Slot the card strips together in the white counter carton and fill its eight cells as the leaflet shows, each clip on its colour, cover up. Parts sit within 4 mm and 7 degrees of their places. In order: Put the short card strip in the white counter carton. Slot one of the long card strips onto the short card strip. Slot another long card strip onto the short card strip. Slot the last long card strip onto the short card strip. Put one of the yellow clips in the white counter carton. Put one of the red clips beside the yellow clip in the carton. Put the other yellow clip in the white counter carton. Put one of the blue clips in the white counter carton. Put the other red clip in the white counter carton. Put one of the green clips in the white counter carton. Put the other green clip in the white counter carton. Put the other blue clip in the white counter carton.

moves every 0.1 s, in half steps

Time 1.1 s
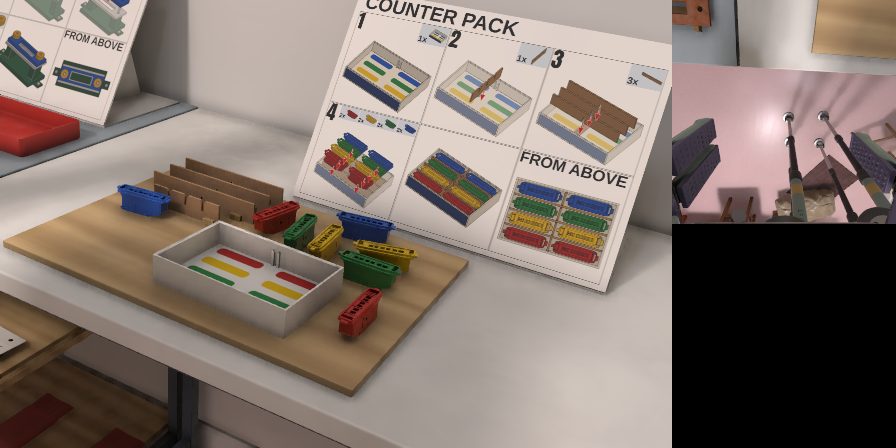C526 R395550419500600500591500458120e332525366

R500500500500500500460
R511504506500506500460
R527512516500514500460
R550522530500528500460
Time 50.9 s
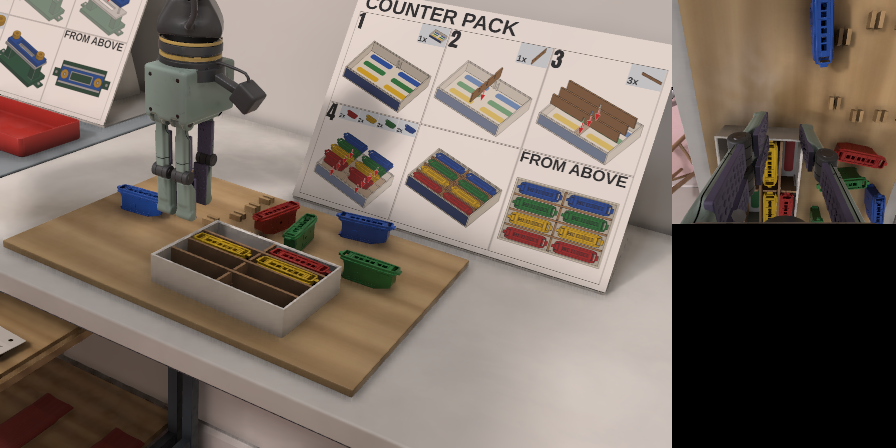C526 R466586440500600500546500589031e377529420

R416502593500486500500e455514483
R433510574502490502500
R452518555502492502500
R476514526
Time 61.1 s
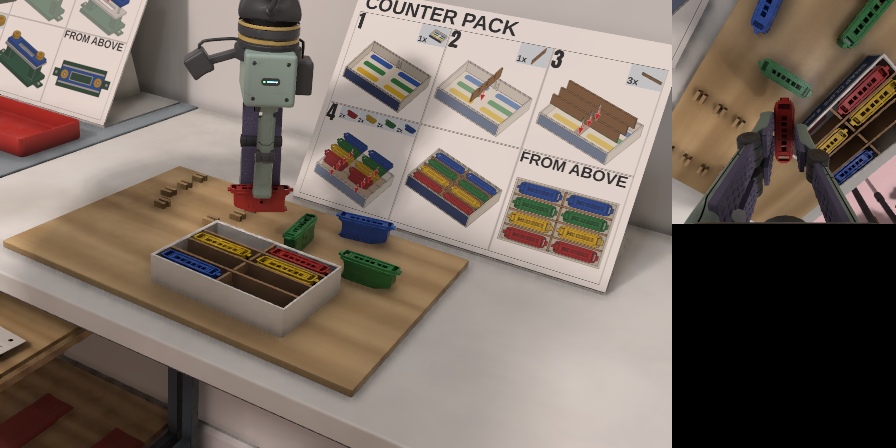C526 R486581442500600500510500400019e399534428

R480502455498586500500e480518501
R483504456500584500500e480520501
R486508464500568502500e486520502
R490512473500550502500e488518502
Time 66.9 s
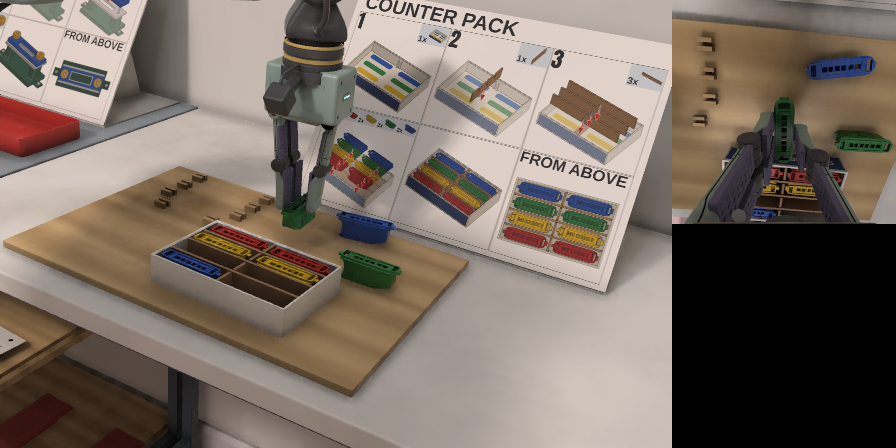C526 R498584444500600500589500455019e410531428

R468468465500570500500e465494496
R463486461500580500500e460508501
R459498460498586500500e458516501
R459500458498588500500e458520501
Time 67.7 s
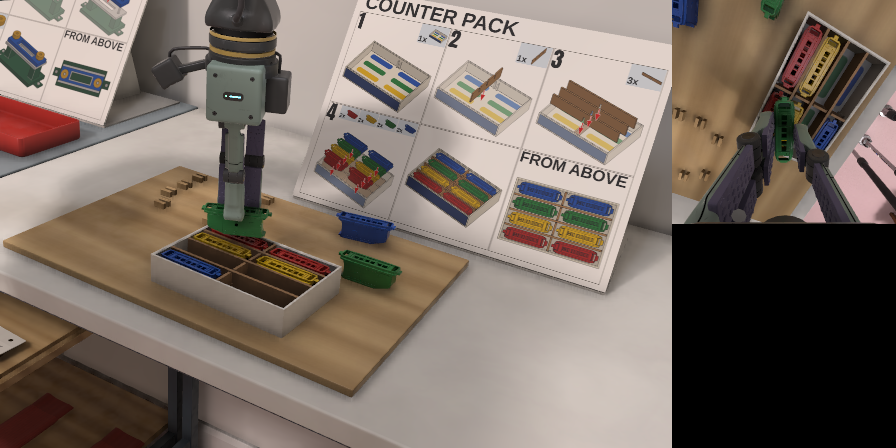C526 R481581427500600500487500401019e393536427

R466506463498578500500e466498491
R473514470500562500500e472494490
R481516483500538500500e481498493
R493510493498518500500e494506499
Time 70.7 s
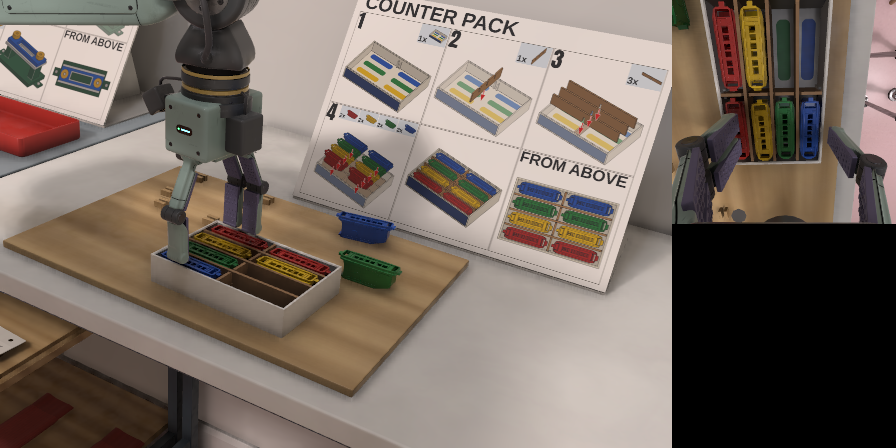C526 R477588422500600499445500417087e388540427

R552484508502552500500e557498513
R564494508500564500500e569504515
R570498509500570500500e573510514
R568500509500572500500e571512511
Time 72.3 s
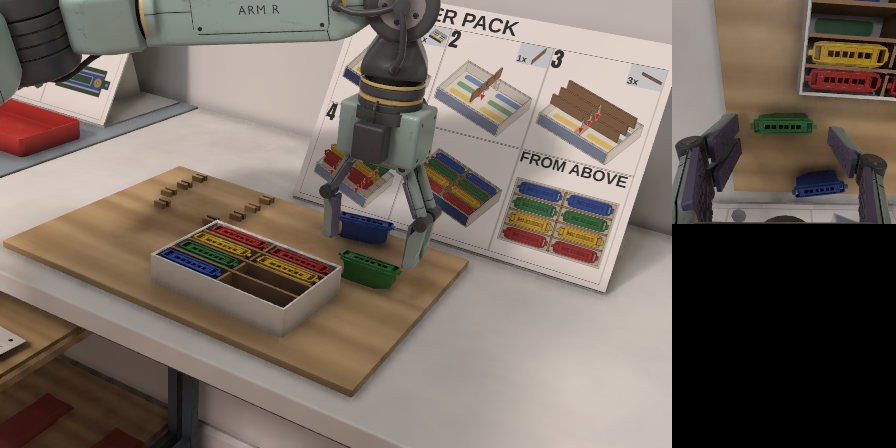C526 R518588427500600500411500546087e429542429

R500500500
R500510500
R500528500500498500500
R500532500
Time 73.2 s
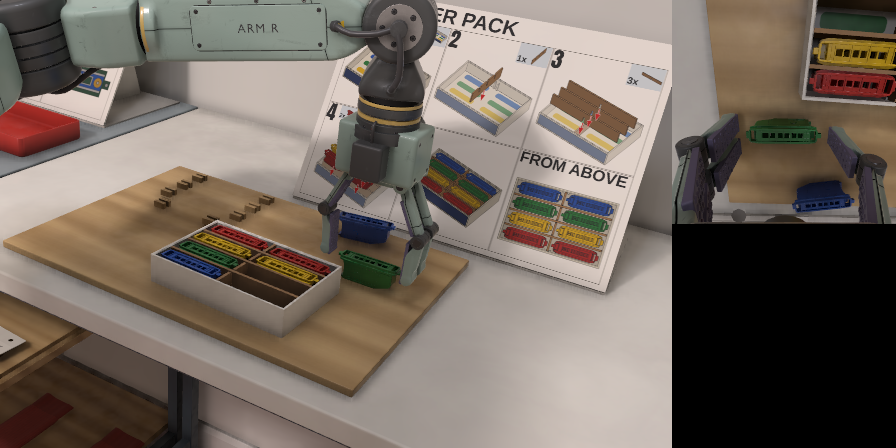C526 R518593427500600500411500545087e429545430

R500500500500500500460
R500500500500500500460
R500500500500500500460
R500500500500500500460
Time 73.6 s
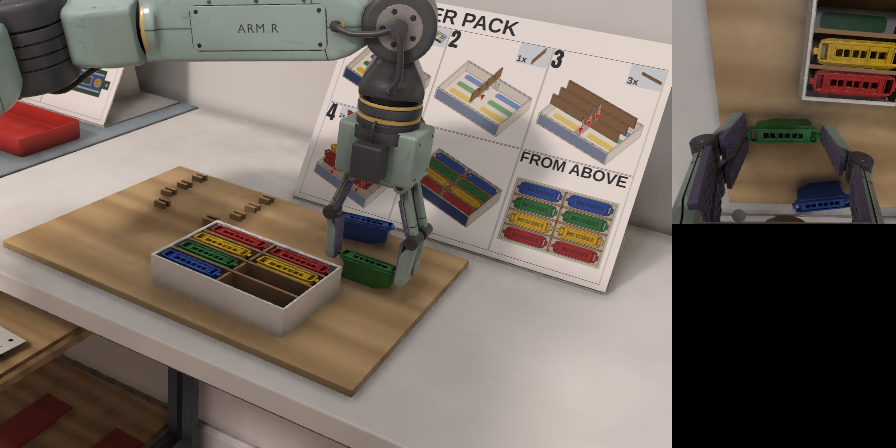C526 R518593427500600500411500545074e429545430

R500500500500500500490
R500500500500500500490
R500500500500500500490
R500486500
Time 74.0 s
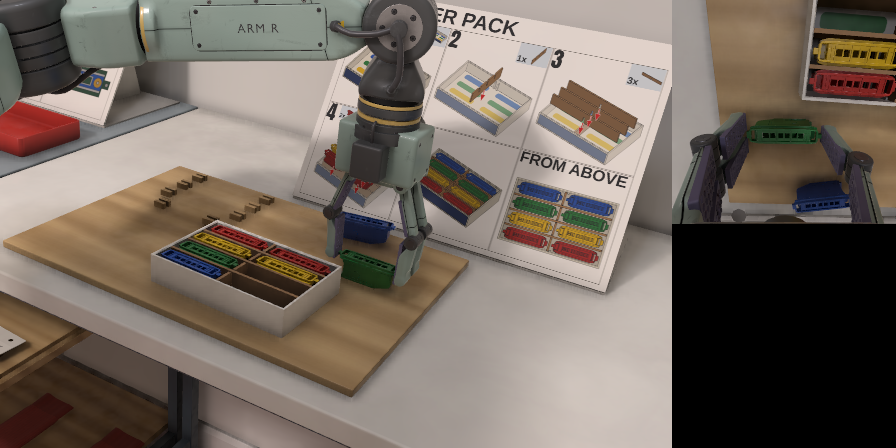C526 R518593427500600500411500545073e429545430

R500460500
R495444497500484500500e499468494
R489450492500456500500e491462493
R482466489500432500500e485470496
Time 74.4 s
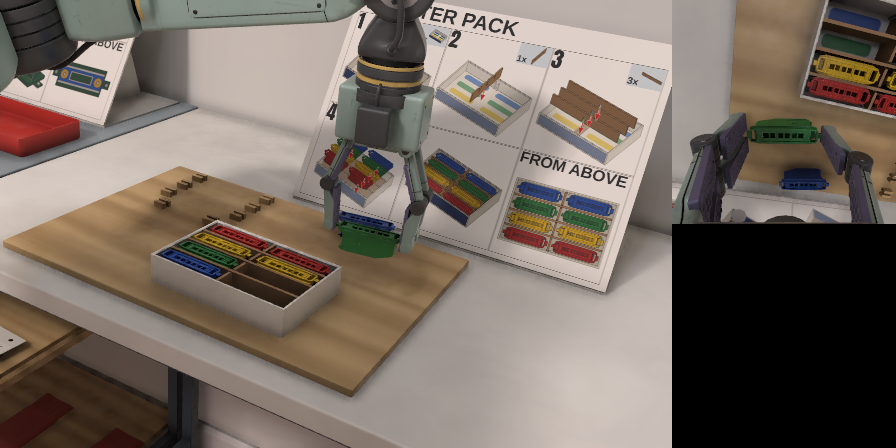C526 R517583426500600500403500526073e428539429

R475484486500418500500e475476498
R473496484500412500500e471478499
R473500482498410500500e473480498
R475500484498410500500e475482498
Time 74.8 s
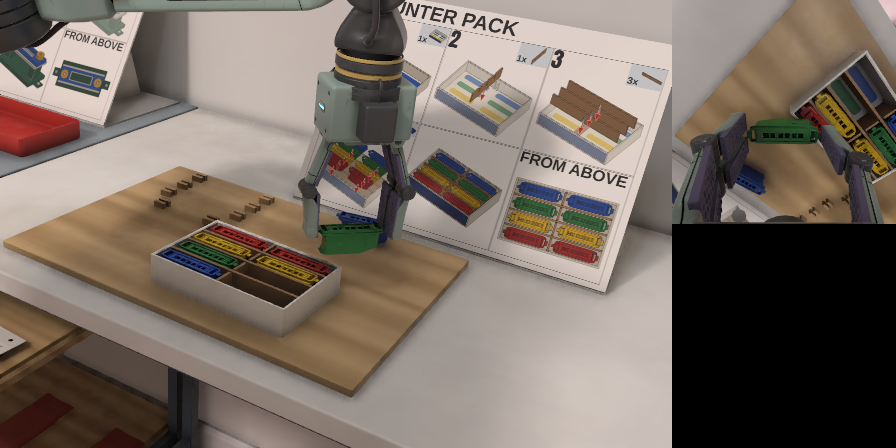C526 R511582422500600500408500462073e422535428

R475500484498410500500e475478496
R475500484498410500500e475480496
R475500484500408500500e473476494
R475500484500412500500e474472492
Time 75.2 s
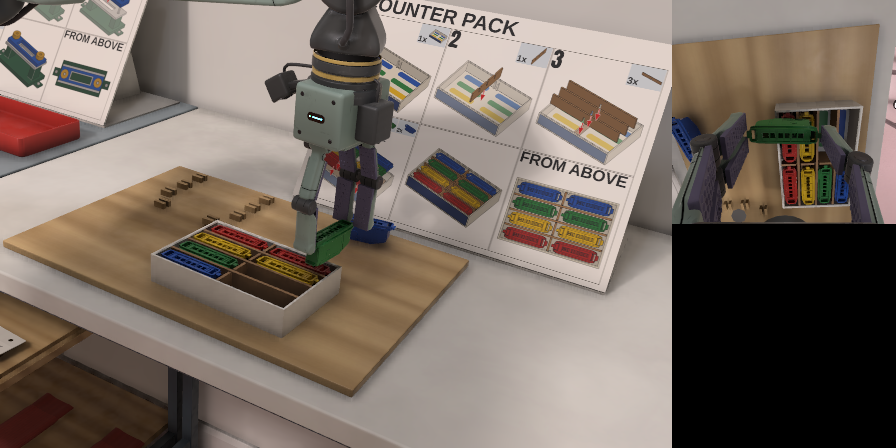C526 R506582419500600501451501413073e417530427

R475500484498412500500e475486496
R475500484498410500500e478504502
R473500484498408500500e475496498
R473500484500410500500e478500500
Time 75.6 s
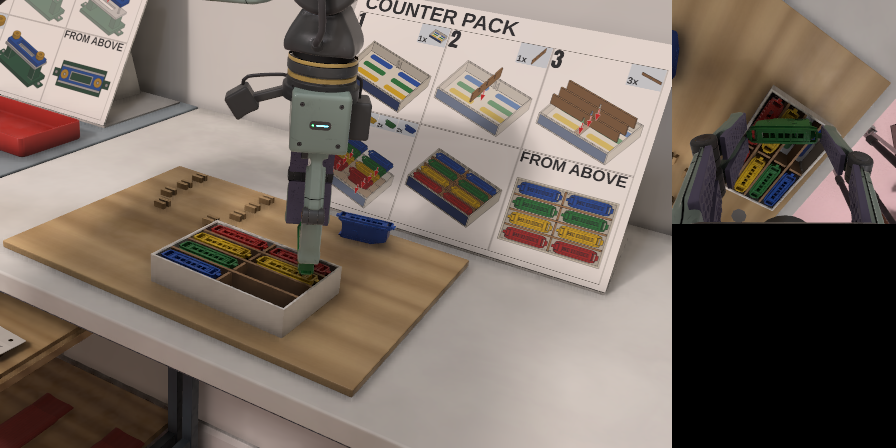C526 R500582416500600500514500401073e411528427

R475498484500408500500e478504502
R475502484498410500500e479496497
R475502484498410502500e480502499
R477506486500420500500e482508501
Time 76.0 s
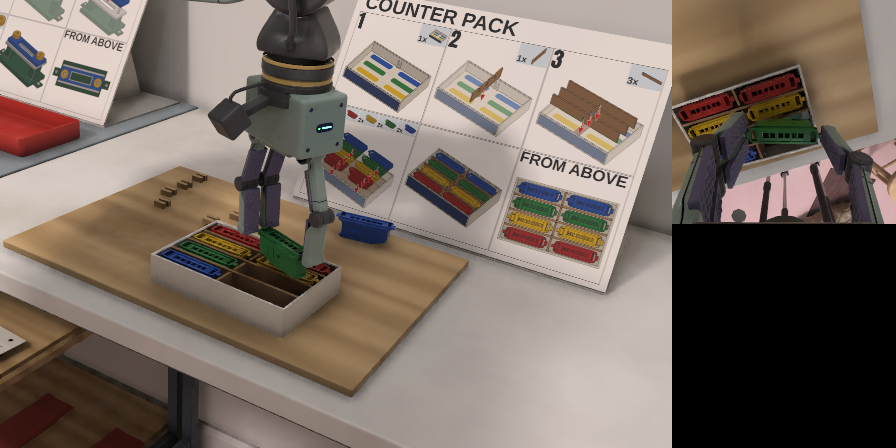C526 R495582412500600500571500430073e407528426

R484514490500438500500e484502501
R489514494500460500500e488496498
R495506497498484500500e496498499
hold
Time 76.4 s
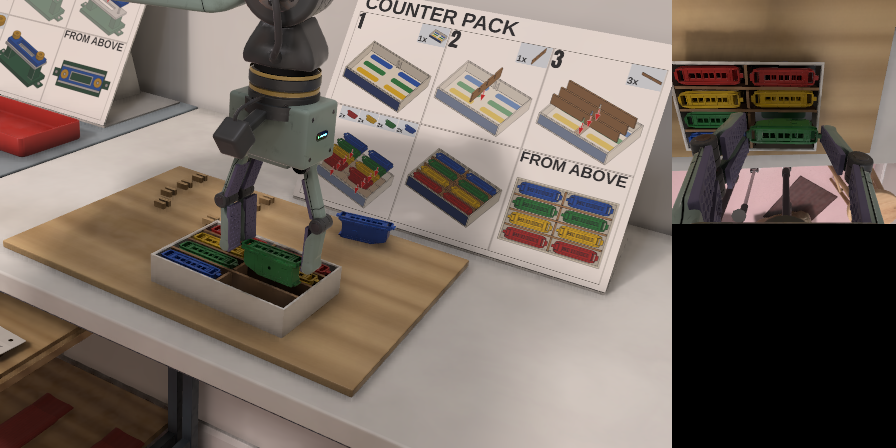C526 R493584411500600500586500449073e404528426

R500500500500500500500
hold
R500500500
R500506502
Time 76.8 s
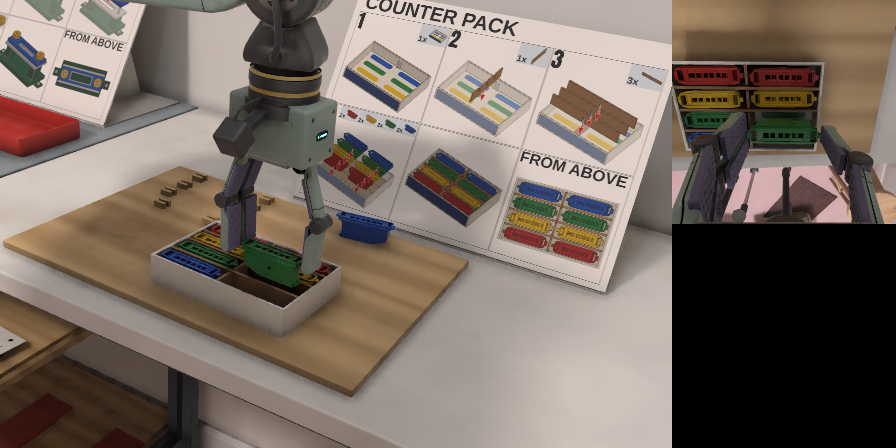C526 R493584411500600500586500449073e404528426

R501514504
R500524502500502500500
R500530500
R502526500
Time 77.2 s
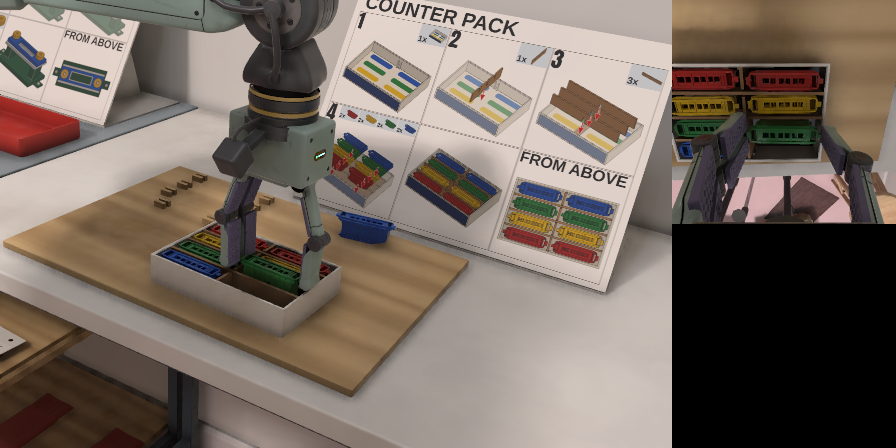C526 R493590411500600500586500449073e404530427

hold
hold
hold
R498500500500500500510
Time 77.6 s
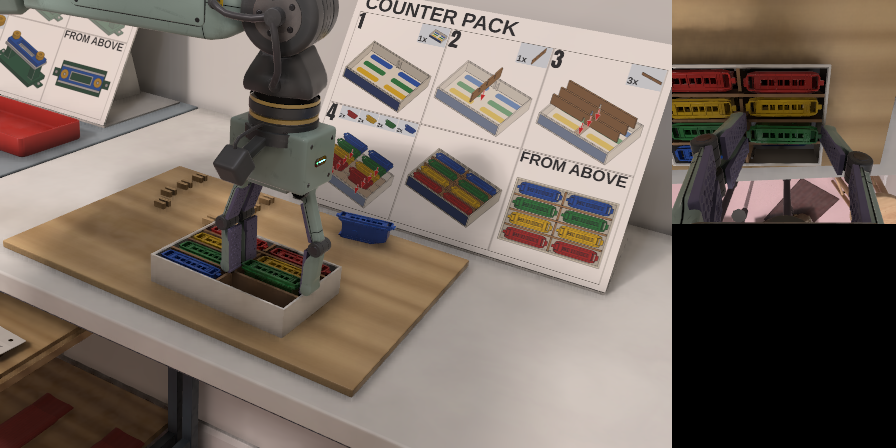C526 R493591411500600500586500449073e404531428

R498500500500500500509
R500500500
hold
R503492506500492500500
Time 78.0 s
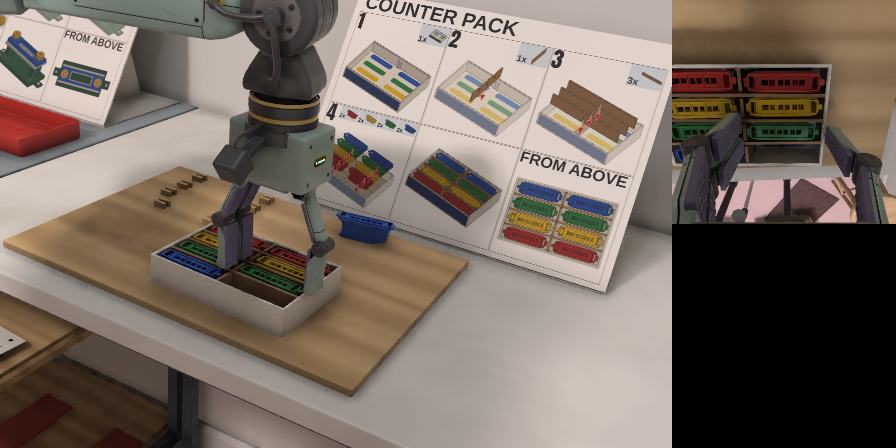C526 R493590411500600500586500449082e404531428

R509474515500480500500
R519468531500460500500
R531480552500438500500e527506504
R539494563500424500500
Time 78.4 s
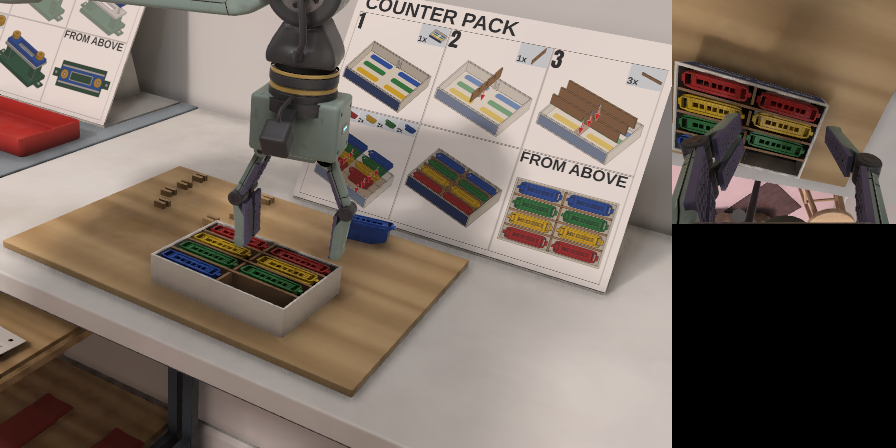C526 R498585419500600500598500482082e407530427

R539502566500418500500
R539500566500418500500
R539500566502418500500e540488495
R540500568502416500500e541486493
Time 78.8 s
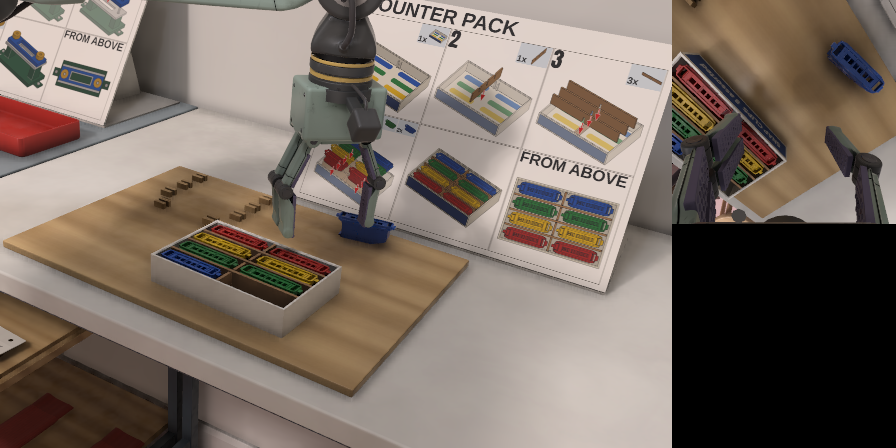C526 R507586434499600499591501541082e416529427

R539500566502416500500e543492493
R539500566502418500500e548498494
R541500566502418500500e551498492
R536506559502428500500
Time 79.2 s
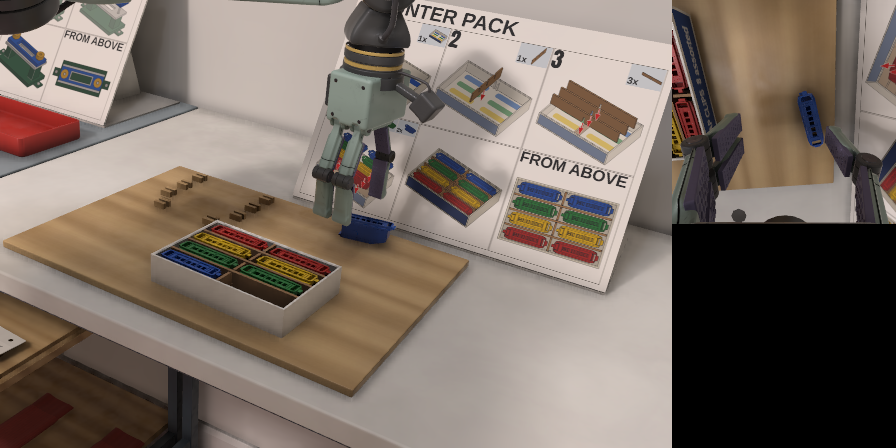C526 R515586448499600499551501586082e427529426

R528518546502442500500
R517520530502464498500
R506512513502484498500
hold
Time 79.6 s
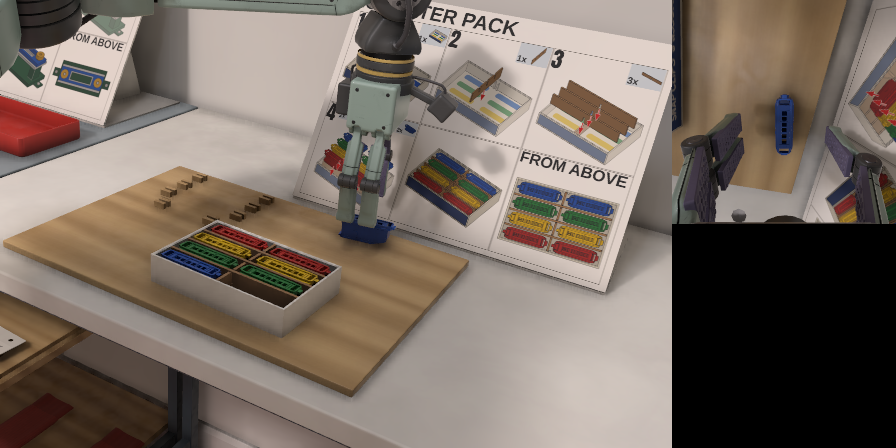C526 R518589453500600499530501595082e432531425

R500498500
hold
R502500500502500500460
R500500500502500500460
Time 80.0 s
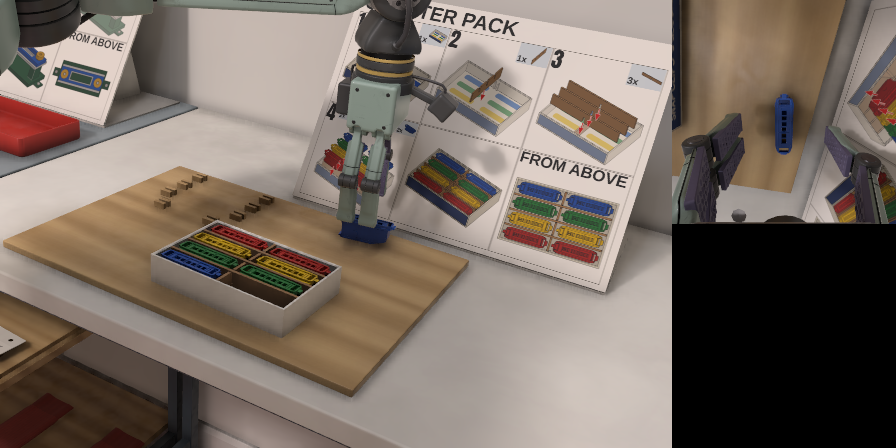C526 R518589453500600500531500595079e432531425

R500500500500500500460
R500500500500500500460
R500500500500500500463
R500500500
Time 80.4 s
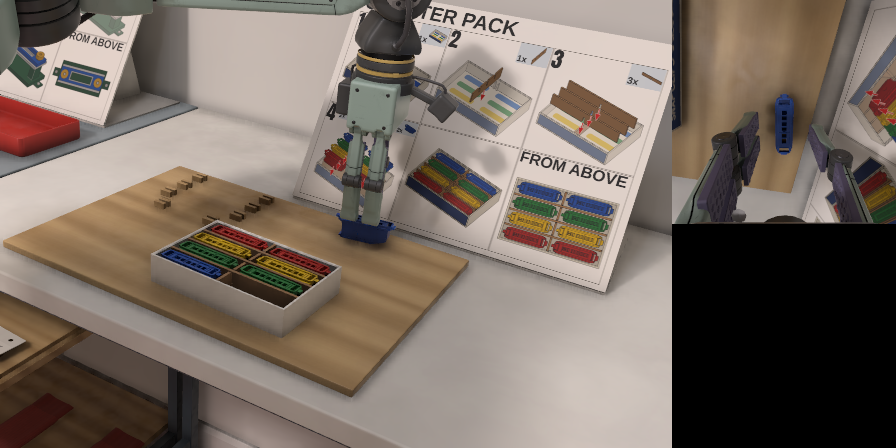C526 R518588453500600500531500595046e432531425

hold
hold
hold
hold
R500502500
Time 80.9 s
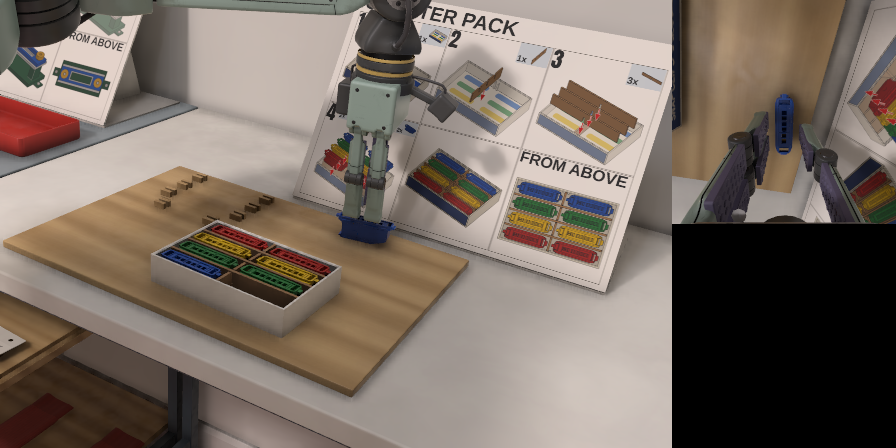C526 R518589453500600500531500595031e432531425

R500508500
R500514500
R500520500
R500518500
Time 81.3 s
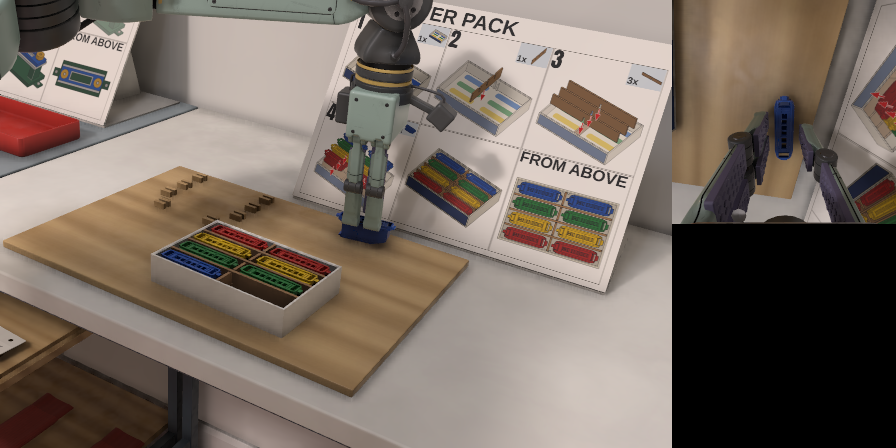C526 R518592453500600500531500595031e432532426

hold
R500502500
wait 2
R500500500500502500469
hold
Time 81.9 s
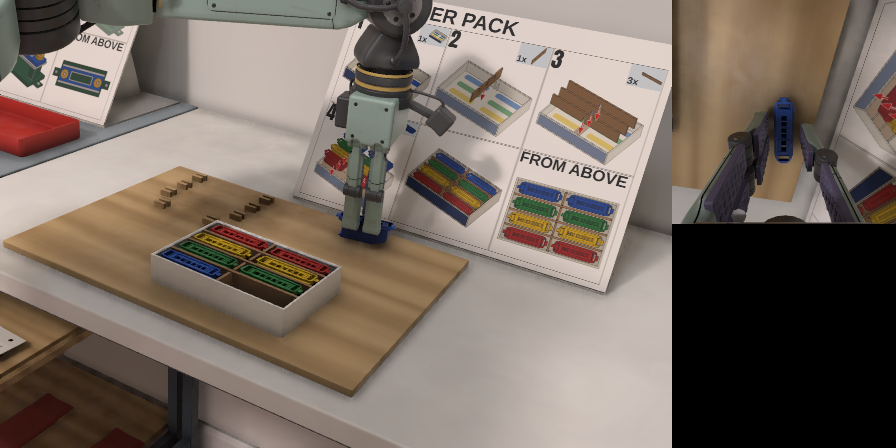C526 R518592453500600500531500595031e432533426

hold
hold
hold
hold
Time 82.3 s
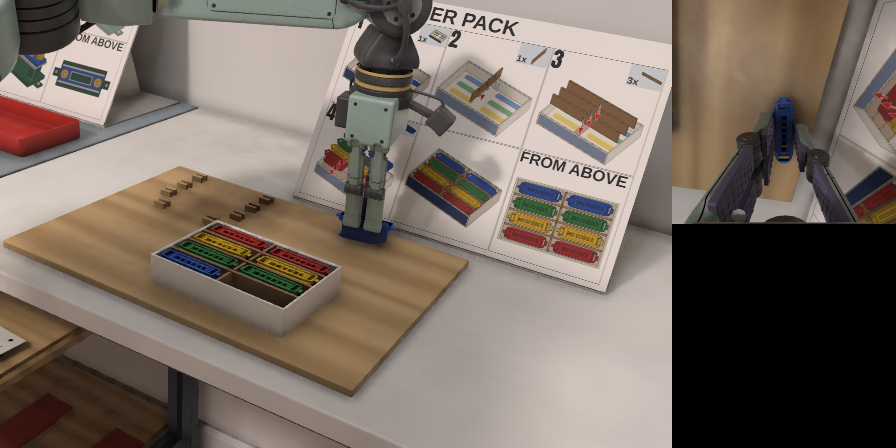C526 R518592453500600500531500595020e432533426

hold
hold
R500484500
R500458500e505476491
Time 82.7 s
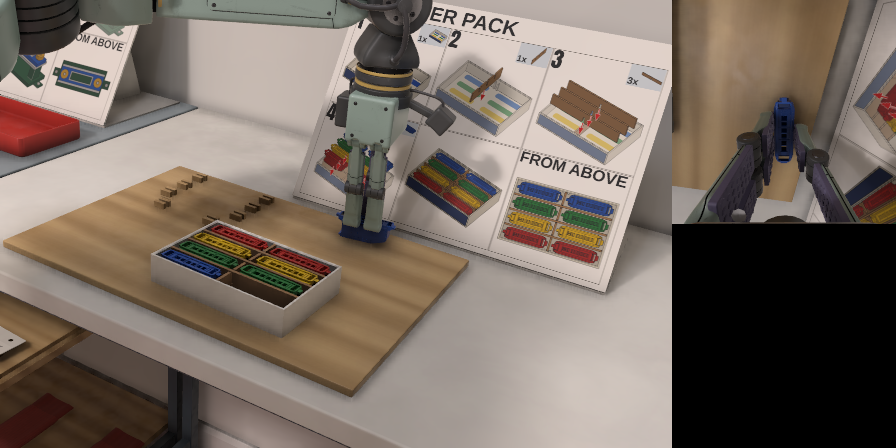C526 R518591453500600500531500595019e432533426

R495442493500516500500
R486444478500544500500
R480462465500568500500
R477484461500580502500e468494503
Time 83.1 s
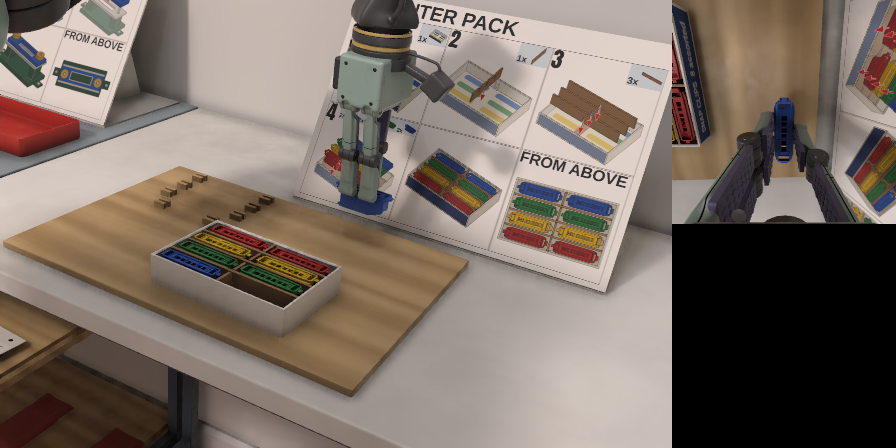C526 R516581449501600501557499582019e428528425

R475498460498586502500e468500505
R475500458498588500500e467506508
R472500456498588500500e467508508
R475500458500588500500e471508507
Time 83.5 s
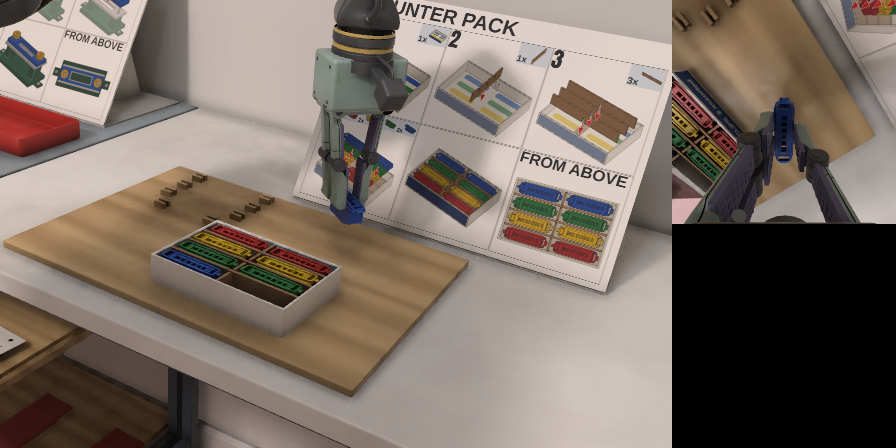C526 R510580440500600500595500532019e421528426

R475500458500590502500e473512507
R475500458498588502500e475514506
R475500458498586502500e477514506
R474500456498588500500e477516506
